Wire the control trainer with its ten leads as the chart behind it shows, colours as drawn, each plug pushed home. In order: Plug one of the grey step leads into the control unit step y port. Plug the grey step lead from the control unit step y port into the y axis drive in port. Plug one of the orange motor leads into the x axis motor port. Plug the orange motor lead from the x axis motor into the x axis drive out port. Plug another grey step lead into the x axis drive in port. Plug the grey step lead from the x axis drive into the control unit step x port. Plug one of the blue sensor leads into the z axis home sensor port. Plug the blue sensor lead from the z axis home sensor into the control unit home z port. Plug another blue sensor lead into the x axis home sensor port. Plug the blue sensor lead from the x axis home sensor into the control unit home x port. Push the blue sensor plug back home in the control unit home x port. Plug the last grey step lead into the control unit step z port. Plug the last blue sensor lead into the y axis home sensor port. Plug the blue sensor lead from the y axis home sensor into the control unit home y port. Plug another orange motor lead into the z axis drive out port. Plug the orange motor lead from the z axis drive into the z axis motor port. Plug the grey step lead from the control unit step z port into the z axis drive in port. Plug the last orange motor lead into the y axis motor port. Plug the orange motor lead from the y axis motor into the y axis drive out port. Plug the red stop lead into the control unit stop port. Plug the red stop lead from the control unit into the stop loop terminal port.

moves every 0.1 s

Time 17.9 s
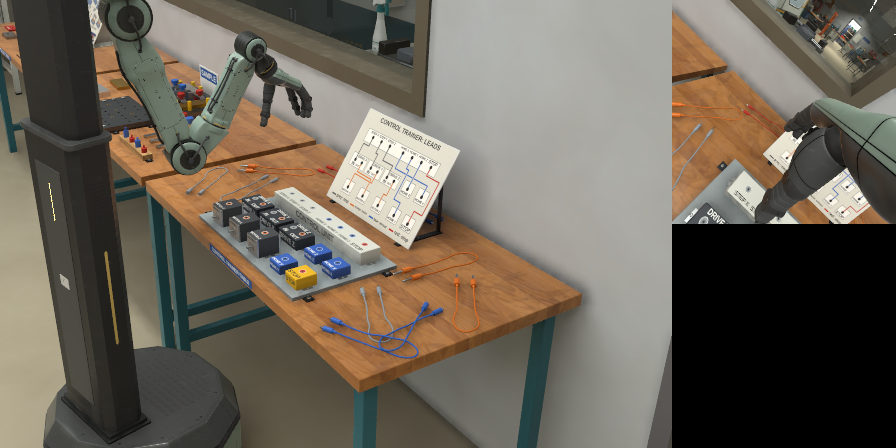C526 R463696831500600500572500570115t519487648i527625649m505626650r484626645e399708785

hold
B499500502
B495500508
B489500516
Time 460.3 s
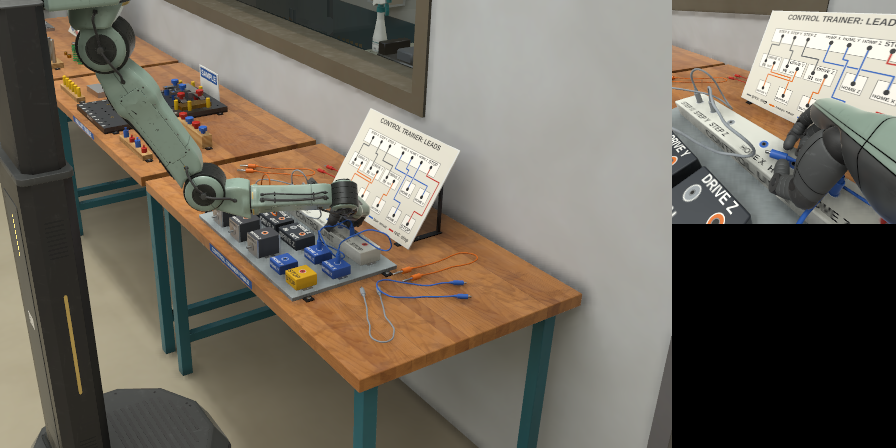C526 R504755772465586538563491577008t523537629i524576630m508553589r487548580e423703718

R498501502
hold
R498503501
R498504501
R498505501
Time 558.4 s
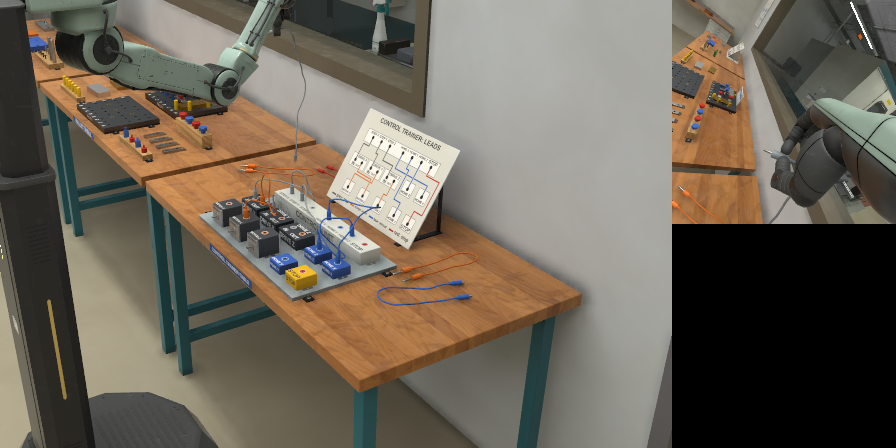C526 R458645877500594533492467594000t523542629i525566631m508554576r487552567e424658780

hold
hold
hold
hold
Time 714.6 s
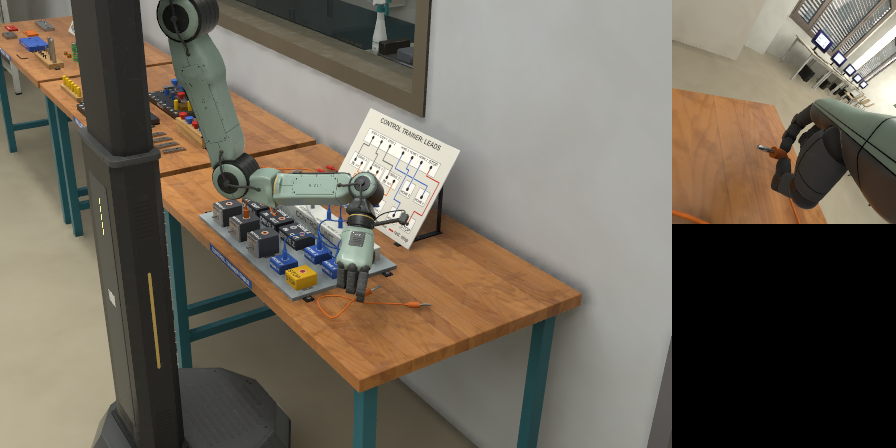C526 R516751667494599487481486403001t522541628i528567630m508554575r487552568e443701732

R518523496504500511500
R516521497504499511500
R514518497504499510500
R511516498504499508500
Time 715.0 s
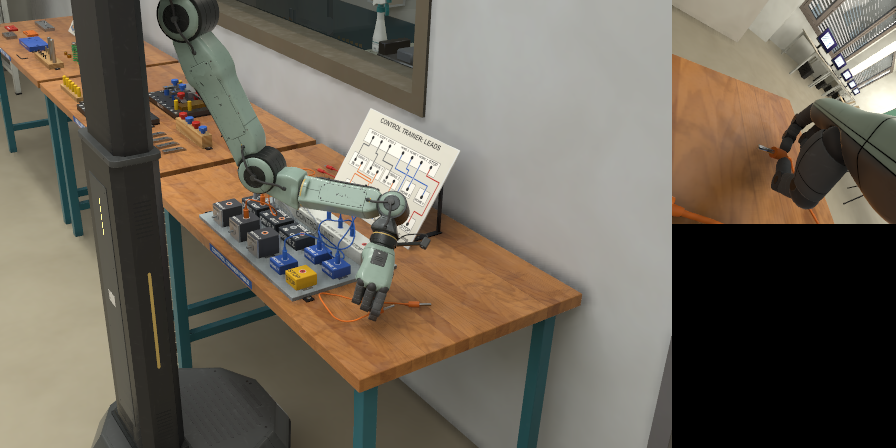C526 R523762665476597493483489402001t522541628i528567630m508554575r487552568e459694726

R508513498503499507500
R506510499502500506500
R504506500502500505500
R503504500502500504500
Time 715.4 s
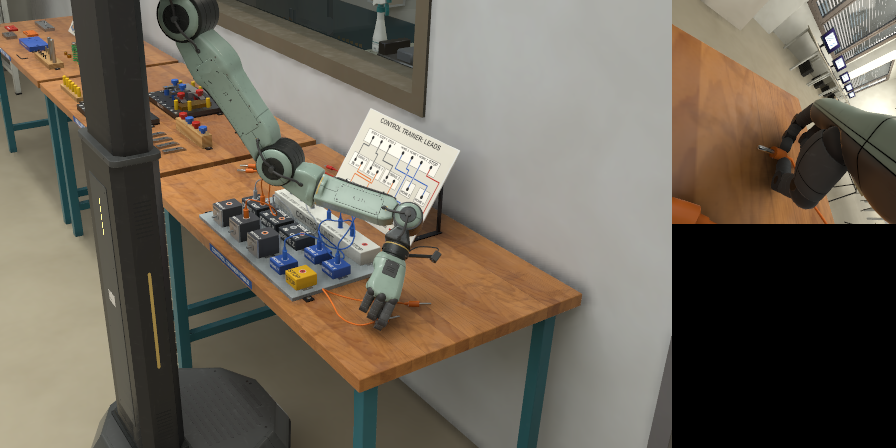C526 R526767665464593497485491402001t522541628i528567630m508554575r487552568e470688723

R501503500501500503500t504510496i499489494
hold
R500500500
Ri502490495
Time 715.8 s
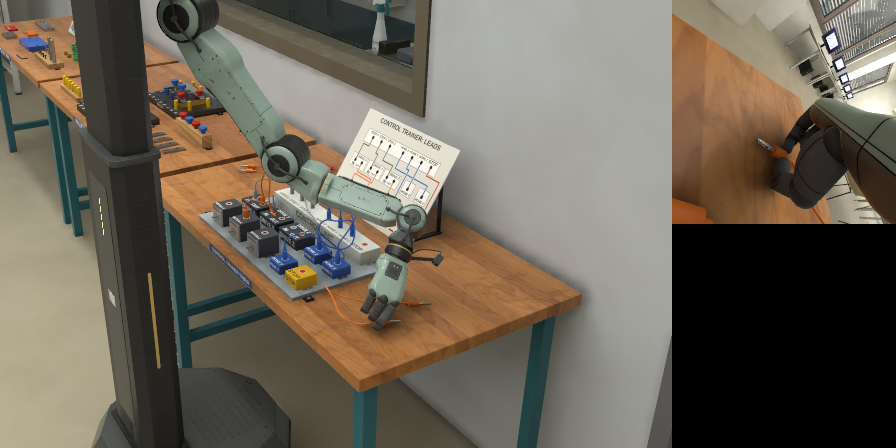C526 R526768664462592498485492402001t523540628i525567630m508554575r487552568e472686722

hold
hold
hold
hold
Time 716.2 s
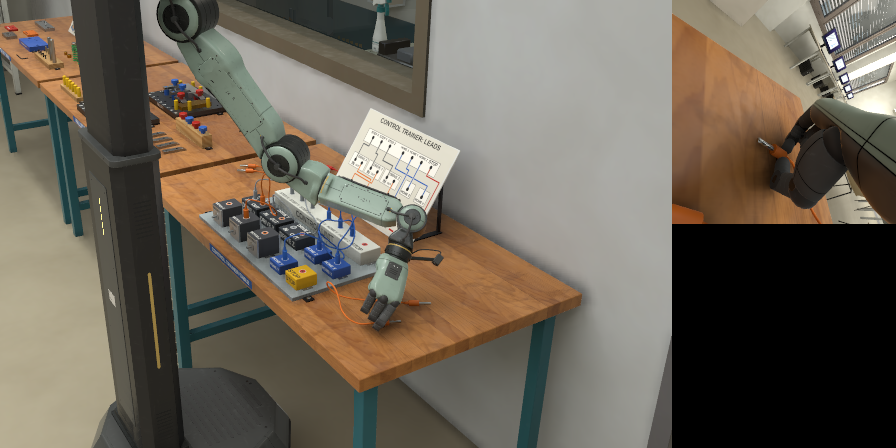C526 R526768664462592498485492402001t524540628i525567630m508554575r487552568e472686722

hold
hold
hold
hold
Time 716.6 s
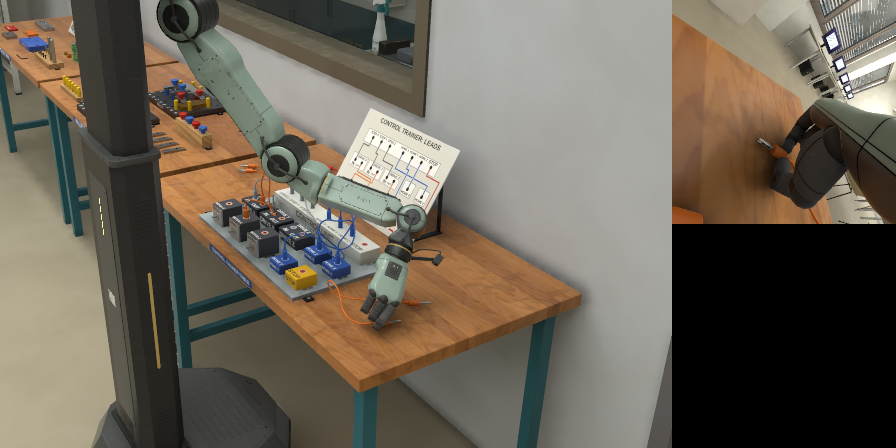C526 R526768664462592498485492402001t524540628i525567630m508554575r487552568e472686722

hold
Rt501508497i502492496
Rt500503499i500497499
Rt500499500i499500500
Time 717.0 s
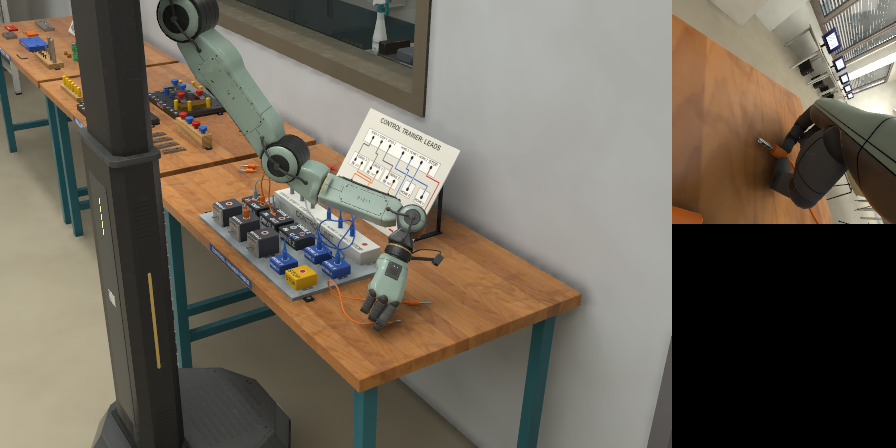C526 R526768664462592498485492402002t523540628i525568631m508554575r487552568e472686722

hold
Rt500499500i500500499
Ri500501499
Rt501497500i500503499
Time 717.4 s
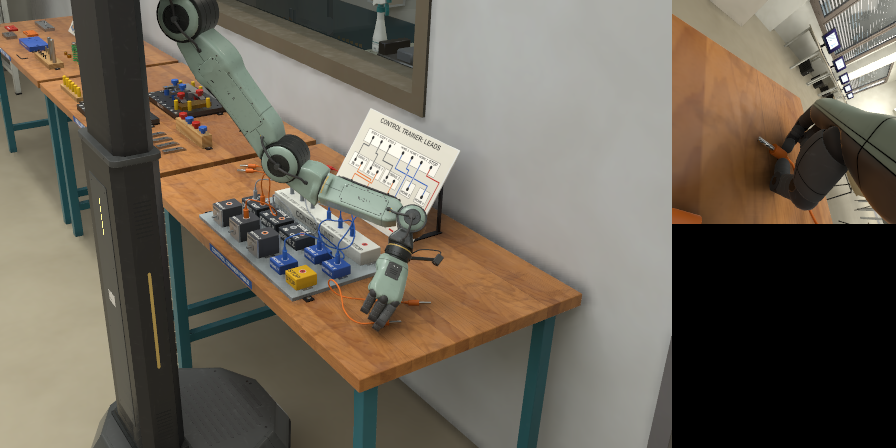C526 R526768664462592498485492402004t523539628i524569631m508554575r487552568e472686722

Rt500492502i499509500m500499504r500498503
Rt500490501i499510500m500498508r500497507
Rt499491501i499506501m500498509r500497508
R500501501m499500507r500499507
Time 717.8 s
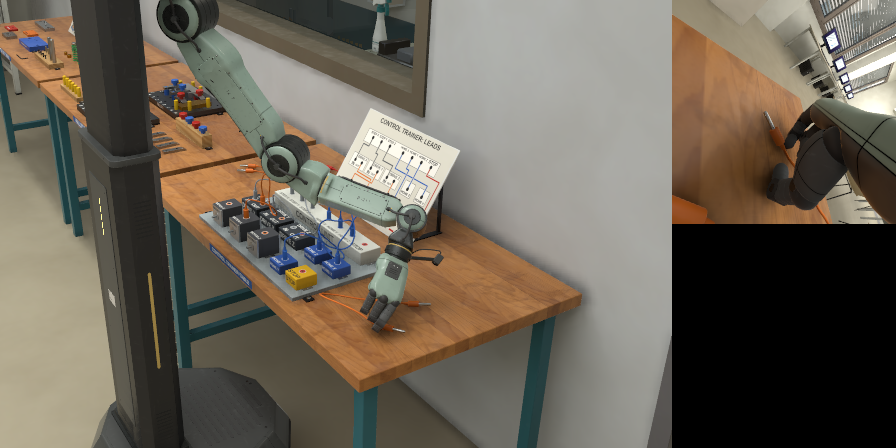C526 R526768664462592498485492402016t523530629i523579630m508552583r487549574e472686722

Rm499500506r500500505
R500500502t500498500r500500503
R500499502t500499500
R501498501t500500499
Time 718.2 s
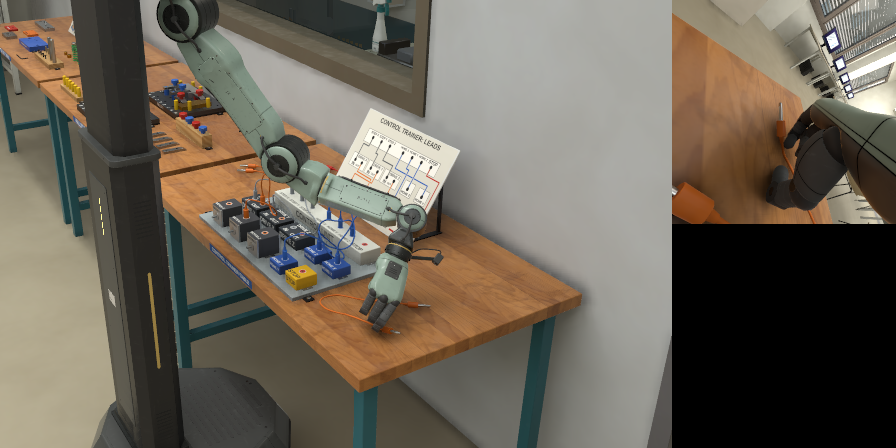C526 R526768665462592498485492402018t522528628i523579631m508552589r487549579e472686722

R501492501t500502500m500501501r500500501
R500485501t500504500
R500481500t500505500
R500480500t500503500
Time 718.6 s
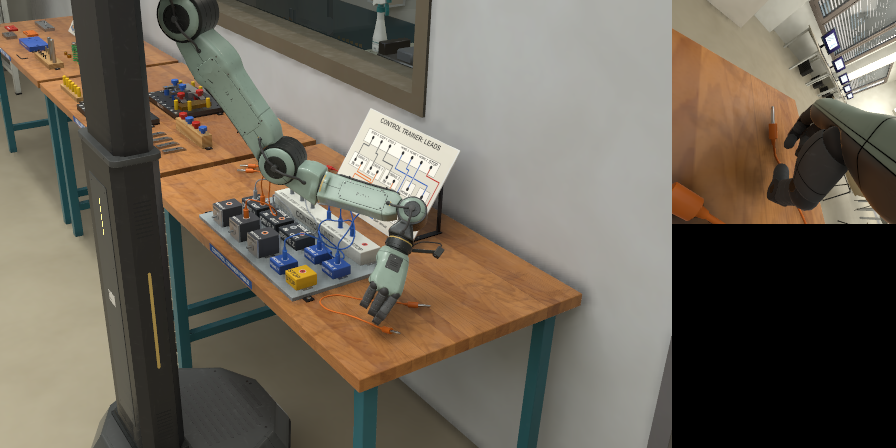C526 R527763665462593498485492402016t522531628i523579631m508553589r487549580e470688723

R500484500
R500490500
R500495500500500501500
R500498500
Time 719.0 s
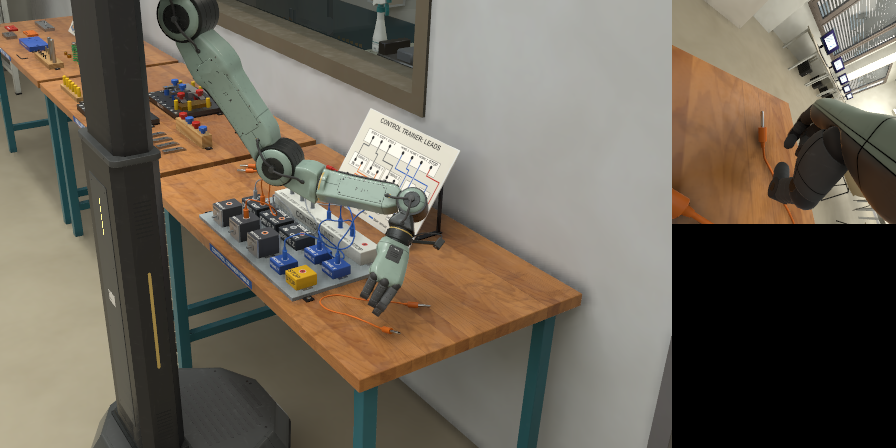C526 R527757665462592498485492402014t522533628i523579631m508553590r487549580e469689724

hold
hold
R500497500500500498500
R500494500499500496500
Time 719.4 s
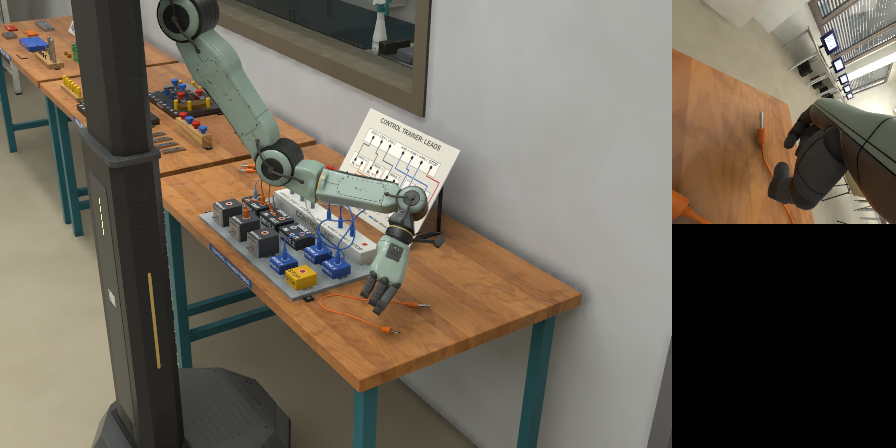C526 R527756665463593498485492402014t522533628i523579631m508553590r487549580e468689724

R499489500498500494500
R499484500497500491500
R499476500496500488500
R499470501495500486500
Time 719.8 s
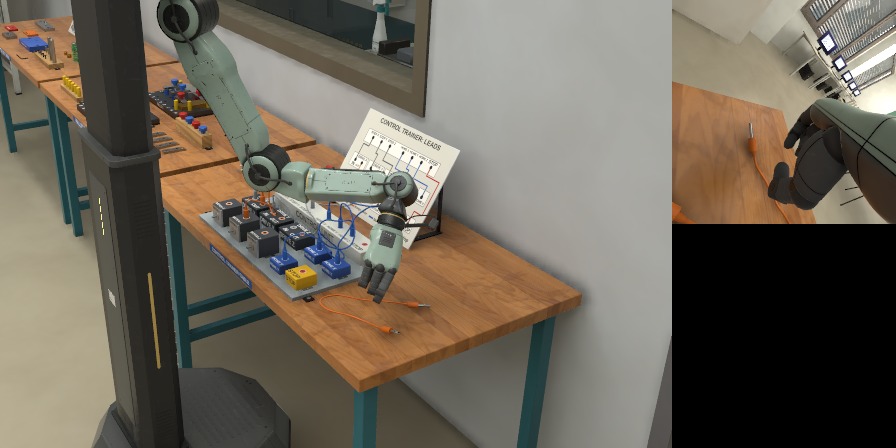C526 R527748665478597493484489402014t522533628i523579631m508553590r487549580e460694726

R499464501494501484500
R499460501494501484500
R500457501495501484500
R502455501495501484500
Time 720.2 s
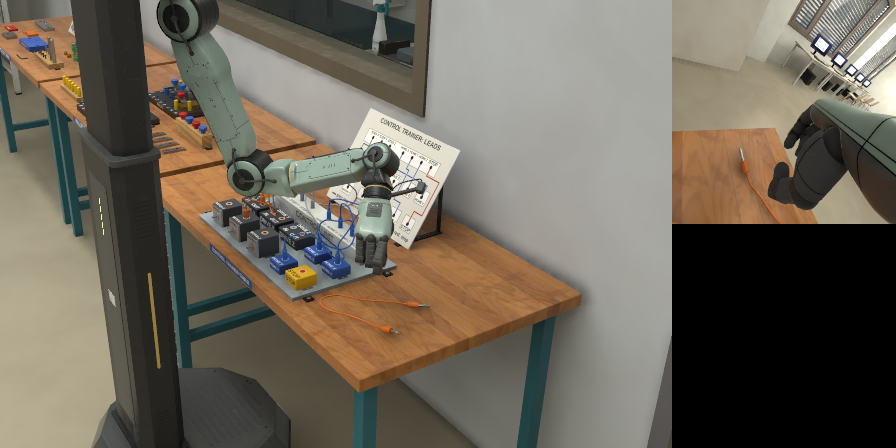C526 R528729665503599485479486403014t522533628i523579631m508553590r487549580e450699730

R503454502495502484500
R503453503495503484500
R505454503496503484500
R507458504496504485500
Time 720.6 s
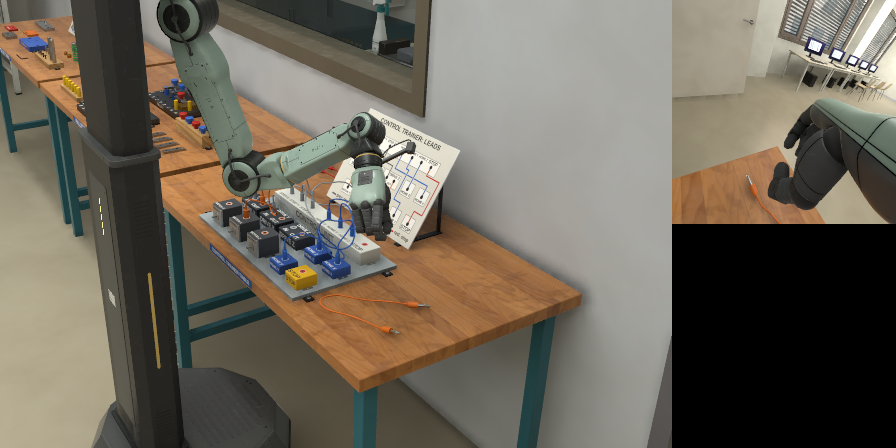C526 R531709666527594478472486405014t522533628i523579631m508553590r487549580e447700731

R509468505497505487500
R511479506499505489500
R510490506500505492500
R508500505501505496500
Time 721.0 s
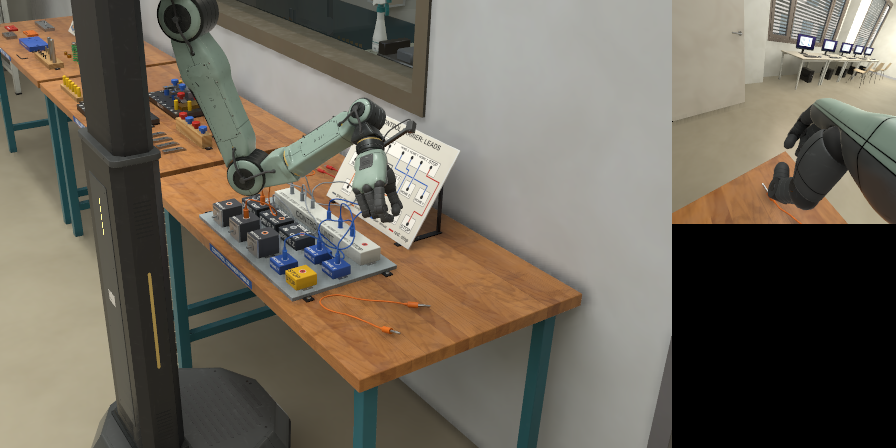C526 R536701669538589474463489408014t522533628i523579631m508553590r487549580e450699732

R506506503501503499500
R504507502501502500500
R501505501
hold
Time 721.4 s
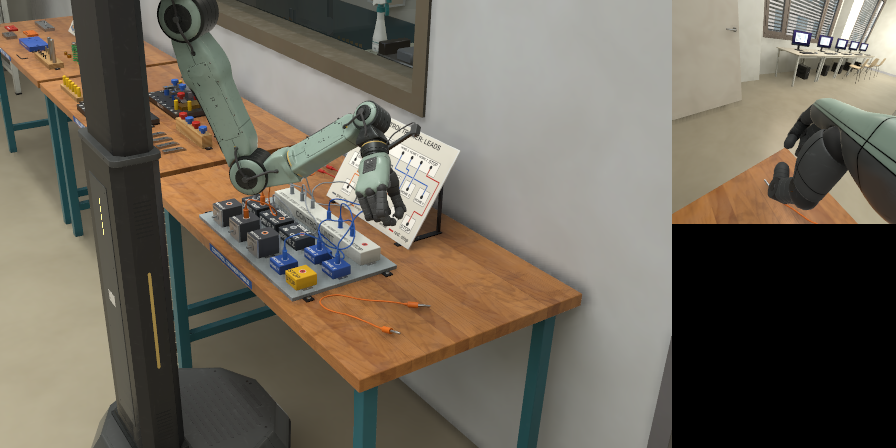C526 R537703669537589474460490409014t522533628i523579631m508553590r487549580e451699732

hold
hold
hold
B494500500
B482500500
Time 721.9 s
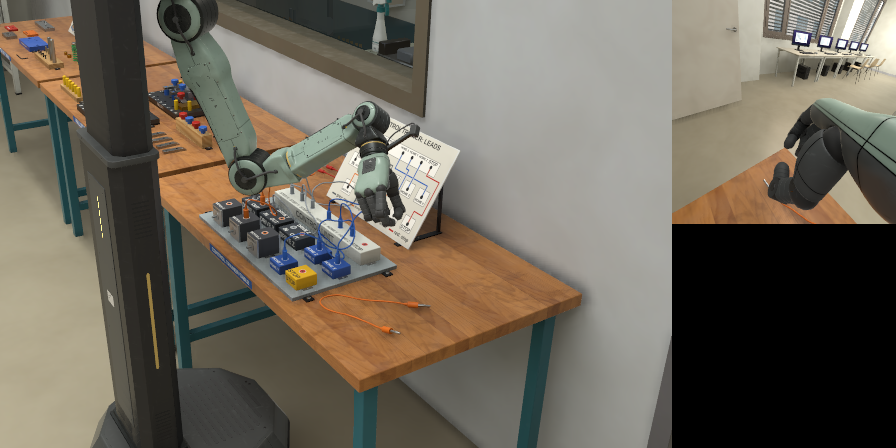C526 R536704669537589474460490409014t522533628i523579631m508553590r487549580e450699732

B470500500
R496498497500500500500 B460500499
B452500499
B447500499
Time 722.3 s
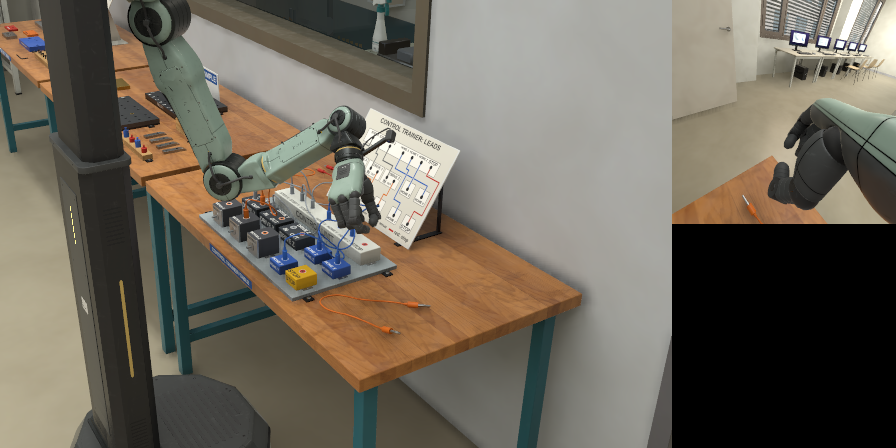C526 R519703658537589474460490409014t522533628i523579631m508553590r487549580e436699723

B445500499
B447500499
B452500499
B460500499
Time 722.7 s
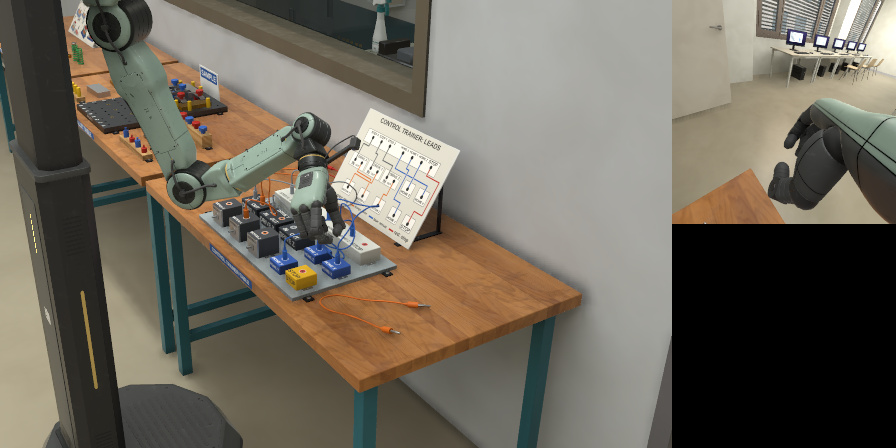C526 R500703645537589474460490409014t522533628i523579631m508553590r487549580e417699710

B470500500
B482500500
hold
R502501502
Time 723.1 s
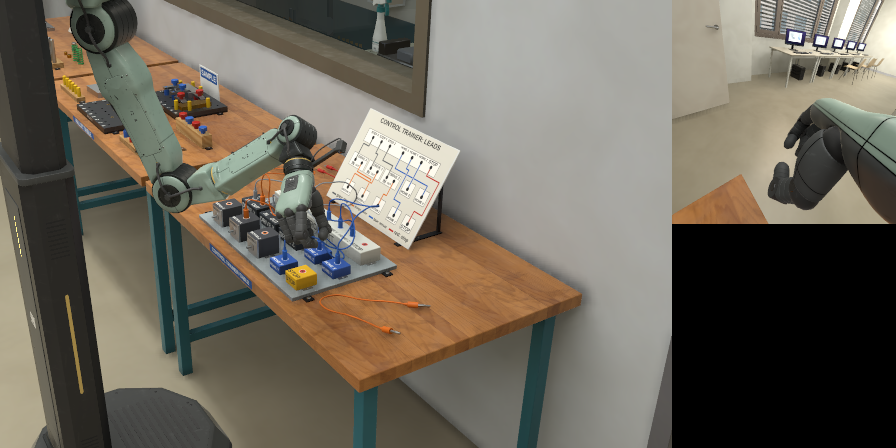C526 R495703642537589474460490409014t522533628i523579631m508553590r487549580e409699705

hold
hold
hold
hold
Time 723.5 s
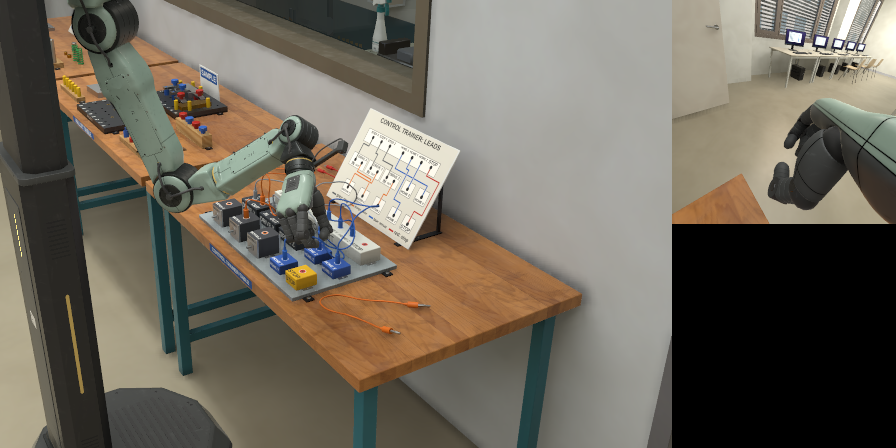C526 R495703642537589474460490409014t522533628i523579631m508553590r487549580e409699706

hold
hold
hold
hold
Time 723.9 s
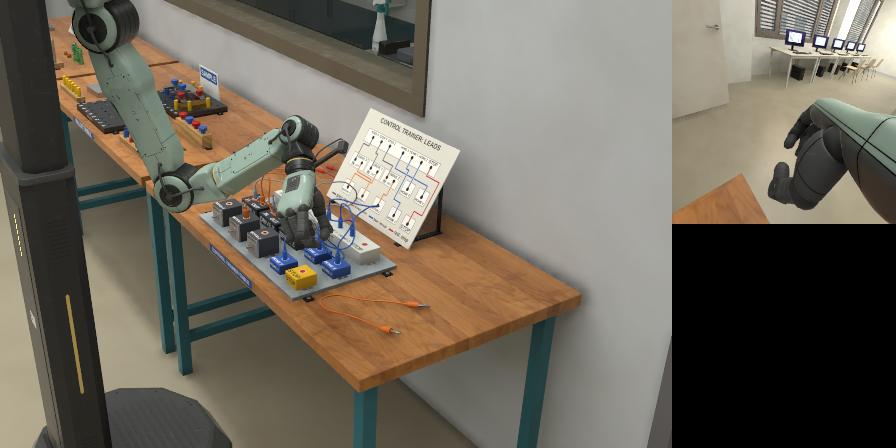C526 R495703642537589474460490409014t522533628i523579631m508553590r487549580e409699706

hold
R500504500e500504500
R500511500e500511500
R500517500e500517500
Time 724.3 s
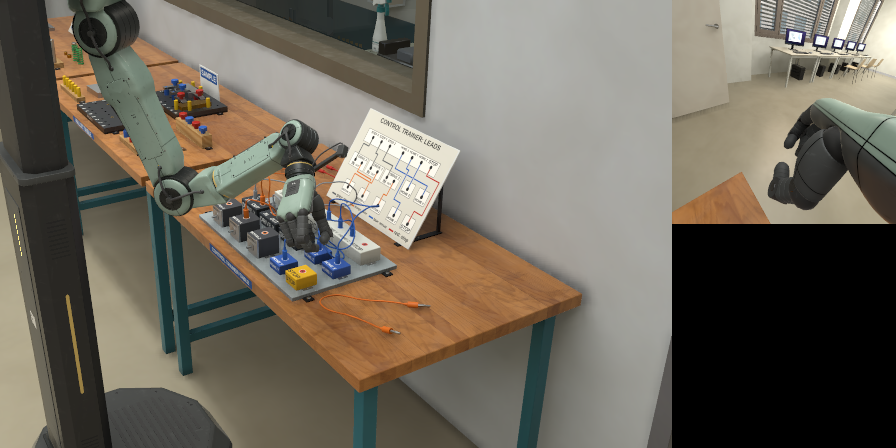C526 R495707642537589474460490409014t522533628i523579631m508553590r487549580e409701706

R500521500e499520500
R500525500e498521501
R500524500e498521501
R500520501e500520500
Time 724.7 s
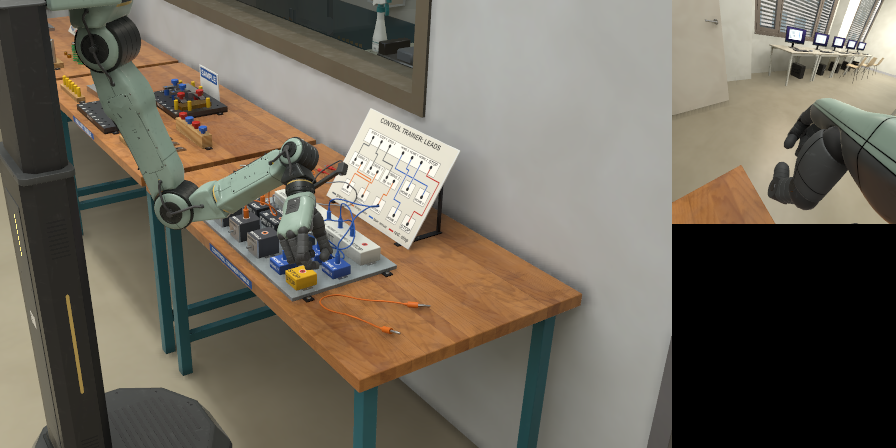C526 R495717642537589474460490409014t522533628i523579631m508553590r487549580e409710706

R500519501e500520500
R500520500e500520500
R500521500e500520500
R500520500e500520500
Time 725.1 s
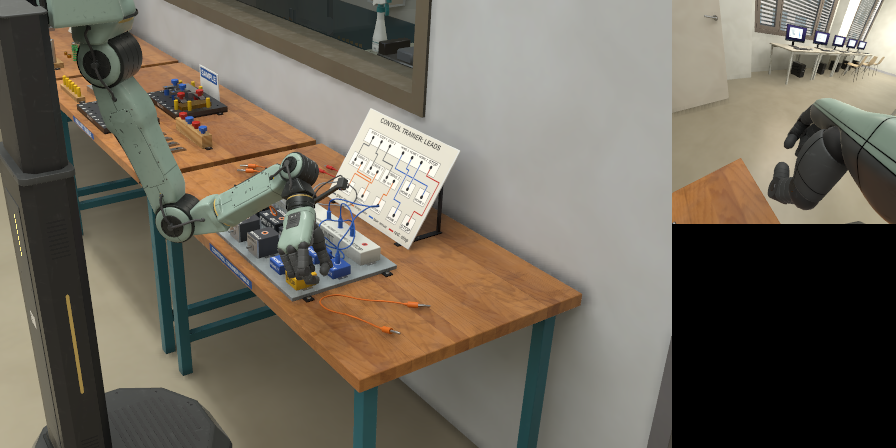C526 R495726642537589474460490409014t522533628i523579631m508553590r487549580e409719706

R500520500e500520500
R500519500e500520500
R500518500e501520500
R500519500e500520500
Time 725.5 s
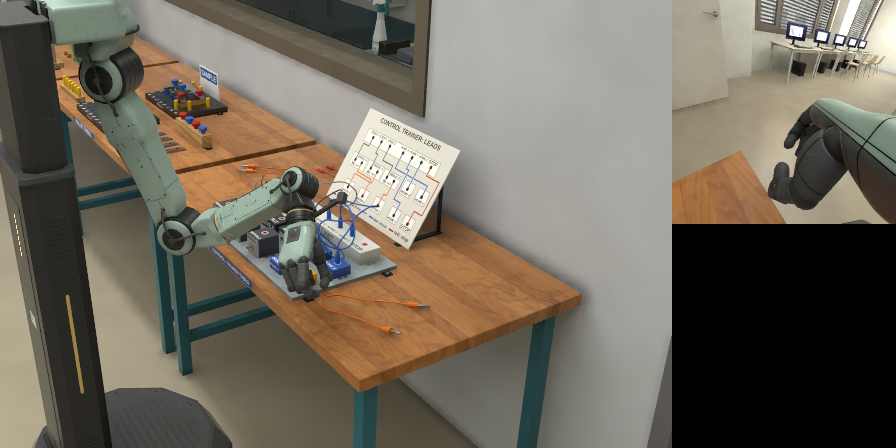C526 R495735642537589474460490409014t522533628i523579631m508553590r487549580e409728706

R500520500e500520500
R500520500e500520500
R500517500e501520500
R500511500e503517499
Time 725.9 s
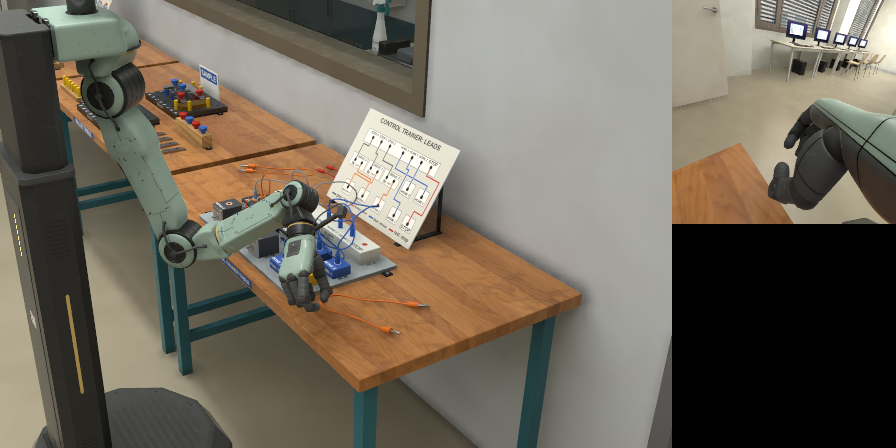C526 R495743642537589474460490409014t522533628i523579631m508553590r487549580e409736706

hold
hold
hold
R499502500
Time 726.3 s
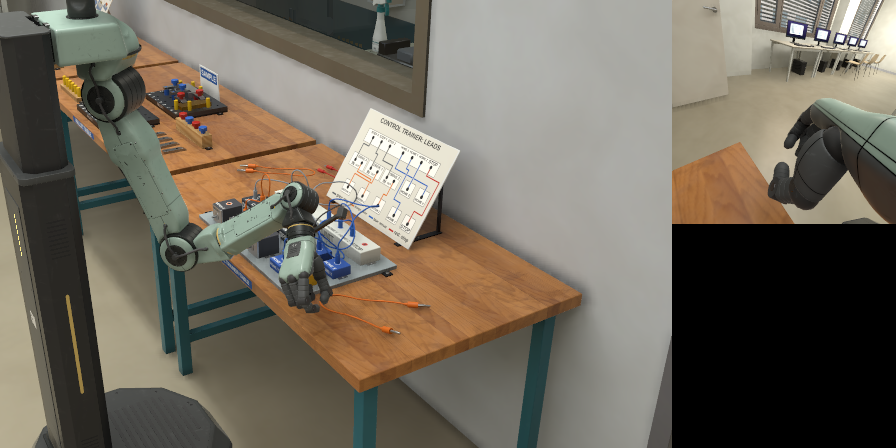C526 R495743642537589474460490409014t522533628i523579631m508553590r487549580e410738705

hold
hold
R504500502500501500500
R509501506500503499500
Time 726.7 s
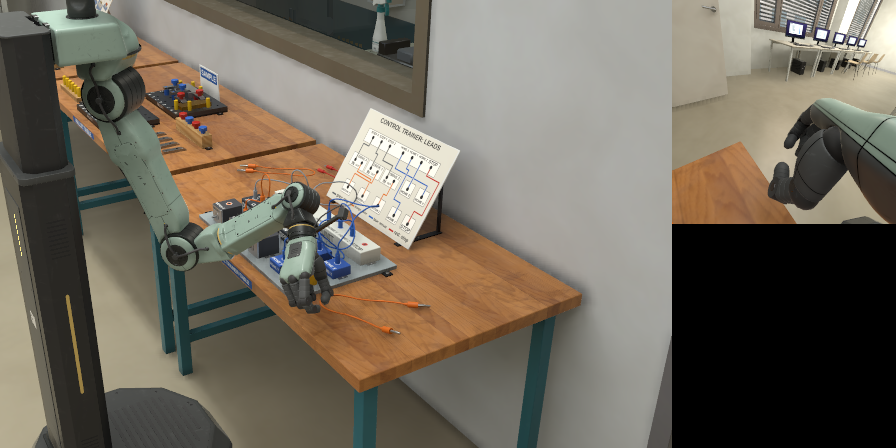C526 R496743643537589473459490410014t522533628i523579631m508553590r487549580e410738706

R516502510499506499500
R524504514499508499500
R532505520499511498500
R538507524498513497500
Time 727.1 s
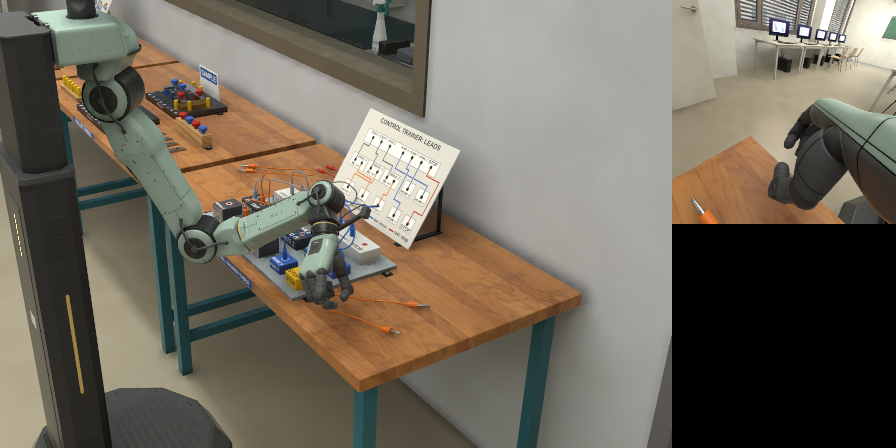C526 R508745650535587466445490417014t522533628i523579631m508553590r487549580e420734707

R538508523498513497500
R535509521499512497500
R530512519500511498500
R526515516500510498500
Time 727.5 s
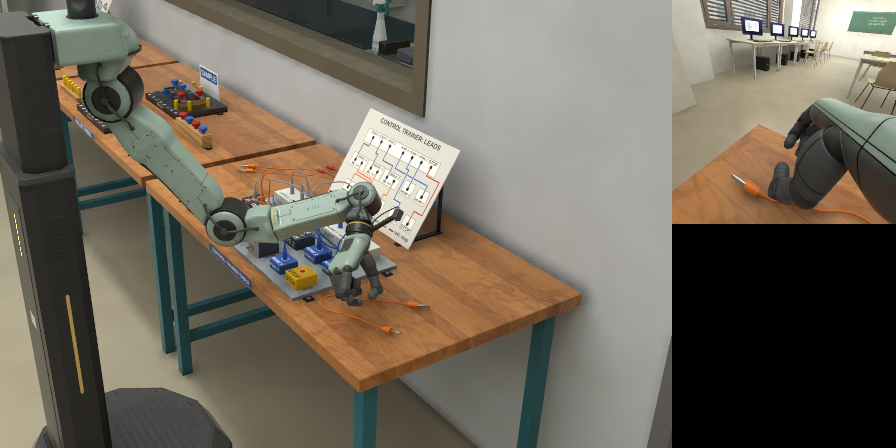C526 R522750659531585458430490429014t522533628i523579631m508553590r487549580e437724711

R520517512500507498500
R513517509500505499500
R507514505500503499500
R503510502
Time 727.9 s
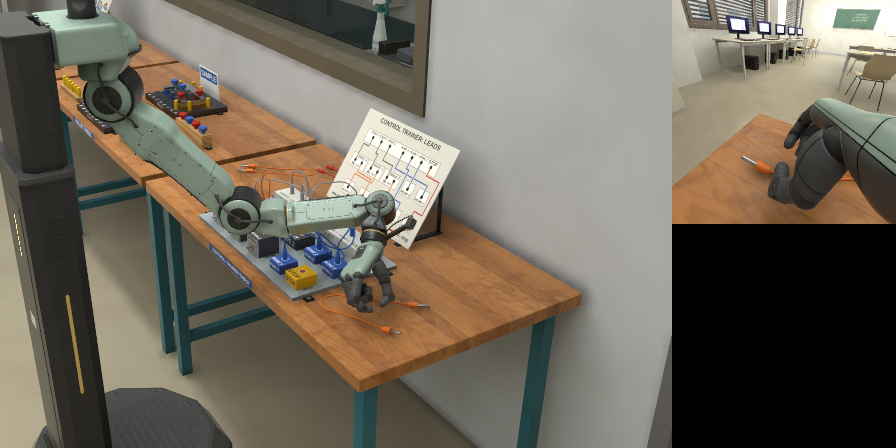C526 R527757662529584455425491434014t522533628i523579631m508553590r487549580e445717713

R501506500
R501502500
R500501500
hold
hold
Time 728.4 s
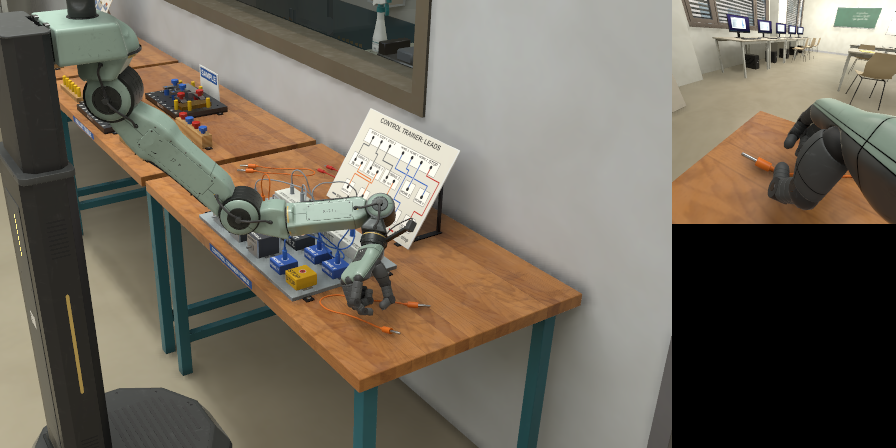C526 R528758662530584455426491434014t522533628i523579631m508553590r487549580e445717713

hold
R502503498t500502500i500498499
R504506495t500501500r500500499
R507510492t500504499i501494498m500500497r500500497
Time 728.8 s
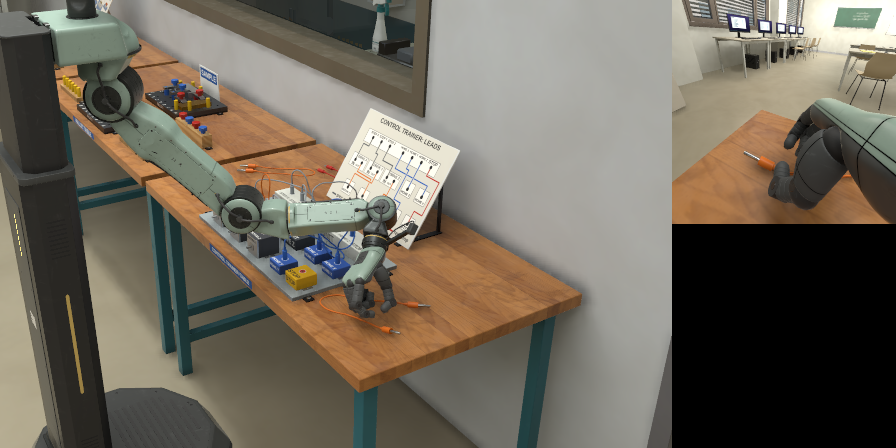C526 R529760660529584455425491434012t522534628i523578630m508553589r487549579e446716712

R509513490500501500500t500501500i500499500m501500500r500499500
R508514490t500502500i500498500r500500501
R507513492t500500501i500502501m500500502
R504511495
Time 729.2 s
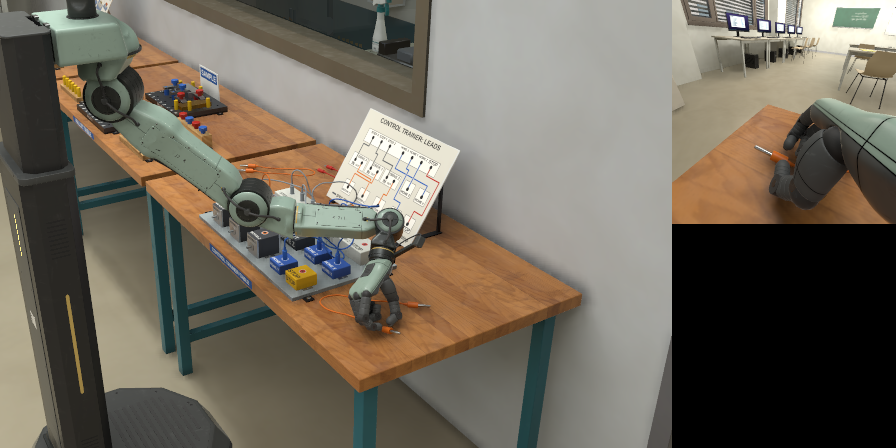C526 R532766656529584455425491435009t522536629i524576630m508552589r487548580e451710710

R501509498
R500507500
R501505500
Rt500499500
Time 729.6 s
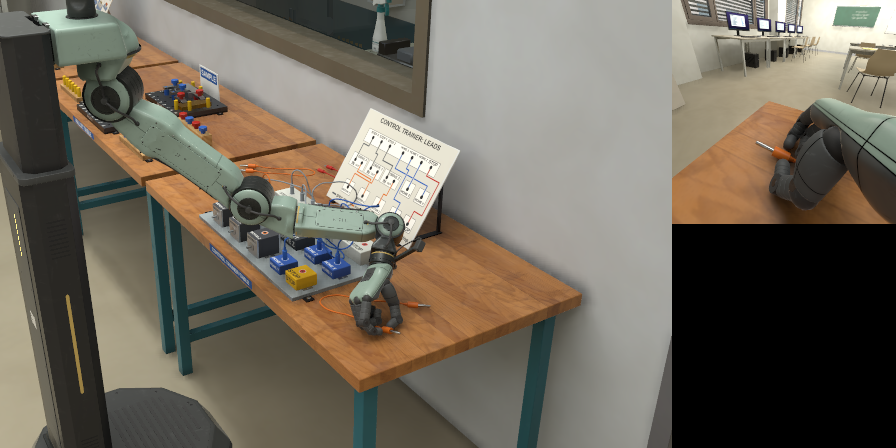C526 R533768656529584455425491435008t523537628i524577631m508553590r487549580e452709710

hold
Rt499497501
Rt499497502
Rt499499502i500498500
Rt499503501i500495500
Rt500503501
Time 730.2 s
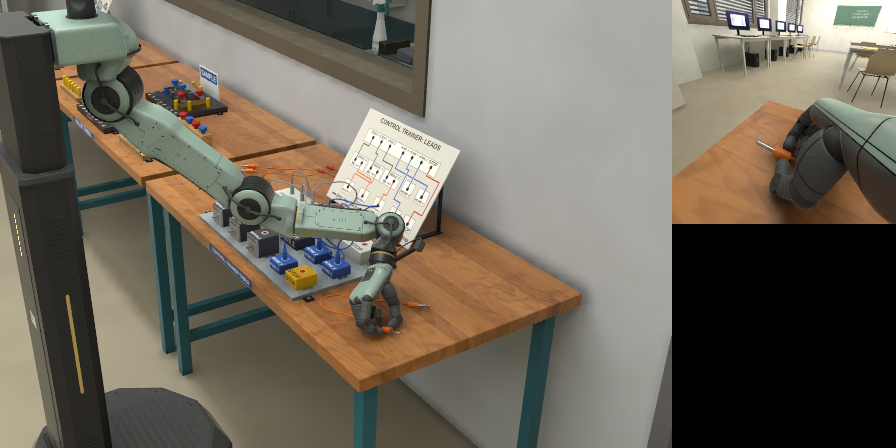C526 R533768656530584455425492434006t523538628i524574631m508553590r487549580e452709710

Ri501495500
Ri501495500
Rt499501501i500495500
Rt499498500i500498499
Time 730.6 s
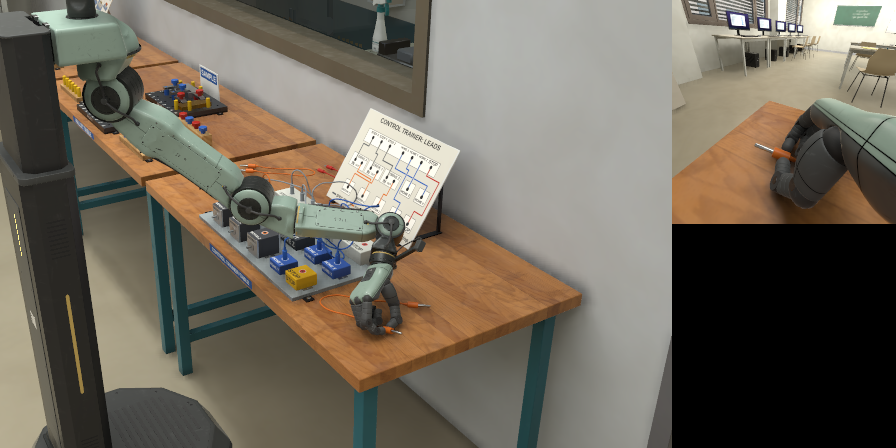C526 R533768656530584455425491435002t523540628i524570631m508553590r487549580e452709710

Rt500502499i501496498m500500498r500500498
Rt500503499i501495498m500499496r500500496
hold
Rm500500496r500500496
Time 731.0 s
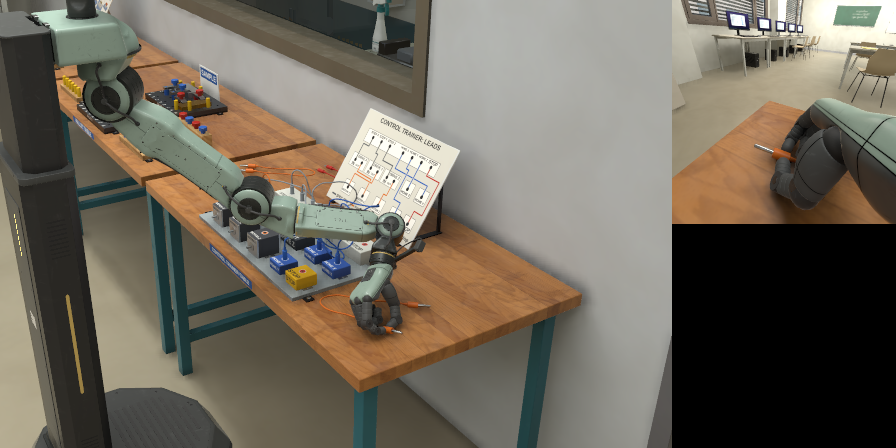C526 R533768656529584455425491435001t523540628i525568631m508552586r487549576e452709710

Rm500500496r500500497
Rm500500496r500500497
Rt500505499i501496498m500500496r500501497
R499501500t500508497i501492496
